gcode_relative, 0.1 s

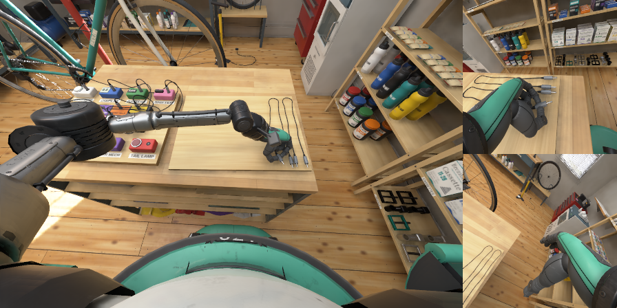R 573 -301 425, 0 0 -100, 100 0 0, 96, tips 15 -12 123, 21 106 124, 4 106 125, -13 107 122, -28 104 102. L 378 -139 15, -31 -20 -93, -53 85 0, 1, tips 18 -35 106, 19 -56 107, 7 -45 63, -10 -43 56, -22 -42 51. Base. Head 3 53. Camera 123 4 468, 51 3 -86, 5 -100 -1

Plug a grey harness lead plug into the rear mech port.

T2 G91 G1 X0.1 Y4.5 Z12.1 A0.3 B-0.5 C0.0 S0.0
T2 M100 (thumb) 0.0 1.8 0.5
T2 M100 (index) 0.0 -1.8 0.9
T2 M100 (ring) 0.1 0.1 -1.3
